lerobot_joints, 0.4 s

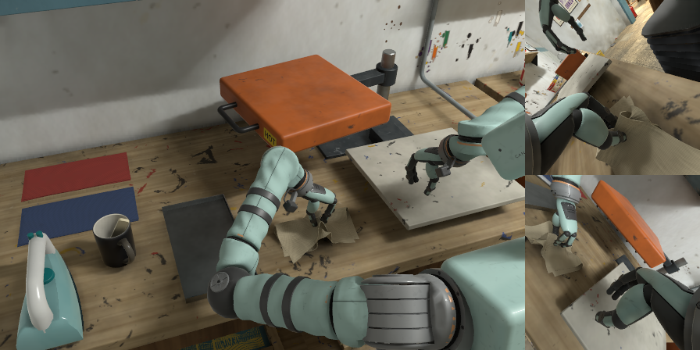R joints 134 54 -97 131 -126 81 -102, 417 -30 153, 0 -1 -100, 98 17 0, 32, tips 13 17 105, 18 61 105, 3 62 105. L joints 54 53 -26 102 129 -104 -13, 485 168 43, 0 -2 -100, 7 100 -2, 3, tips 12 -25 105, 18 -41 105, 3 -42 105. Torso joints 184. Camera -271 556 832, 75 -24 -61, -32 -95 -1
{"right_j1.pos": 134.2, "right_j2.pos": 53.6, "right_j3.pos": -97.2, "right_j4.pos": 131.3, "right_j5.pos": -126.2, "right_j6.pos": 81.0, "right_j7.pos": -102.0, "right_grip.pos": 40, "right_thumb_x.pos": 13.0, "right_thumb_y.pos": 17.0, "right_thumb_z.pos": 104.7, "right_index_x.pos": 18.0, "right_index_y.pos": 61.3, "right_index_z.pos": 105.1, "right_middle_x.pos": 3.4, "right_middle_y.pos": 61.8, "right_middle_z.pos": 105.4, "left_j1.pos": 54.3, "left_j2.pos": 52.5, "left_j3.pos": -25.7, "left_j4.pos": 101.7, "left_j5.pos": 129.1, "left_j6.pos": -104.0, "left_j7.pos": -12.8, "left_grip.pos": 4, "left_thumb_x.pos": 12.4, "left_thumb_y.pos": -25.2, "left_thumb_z.pos": 104.9, "left_index_x.pos": 18.2, "left_index_y.pos": -40.6, "left_index_z.pos": 105.0, "left_middle_x.pos": 3.4, "left_middle_y.pos": -41.6, "left_middle_z.pos": 105.4, "t1.pos": 184.5}

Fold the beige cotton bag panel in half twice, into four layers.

{"right_j1.pos": 134.1, "right_j2.pos": 53.5, "right_j3.pos": -97.3, "right_j4.pos": 131.2, "right_j5.pos": -126.4, "right_j6.pos": 80.9, "right_j7.pos": -101.9, "right_grip.pos": 39, "right_thumb_x.pos": 13.1, "right_thumb_y.pos": 17.0, "right_thumb_z.pos": 104.8, "right_index_x.pos": 17.9, "right_index_y.pos": 61.2, "right_index_z.pos": 105.3, "right_middle_x.pos": 3.4, "right_middle_y.pos": 61.0, "right_middle_z.pos": 105.4, "left_j1.pos": 62.0, "left_j2.pos": 55.7, "left_j3.pos": -29.1, "left_j4.pos": 103.0, "left_j5.pos": 132.1, "left_j6.pos": -108.9, "left_j7.pos": -3.8, "left_grip.pos": 0, "left_thumb_x.pos": 12.6, "left_thumb_y.pos": -28.5, "left_thumb_z.pos": 104.3, "left_index_x.pos": 17.9, "left_index_y.pos": -38.8, "left_index_z.pos": 104.7, "left_middle_x.pos": 3.5, "left_middle_y.pos": -40.1, "left_middle_z.pos": 104.7, "t1.pos": 185.3}
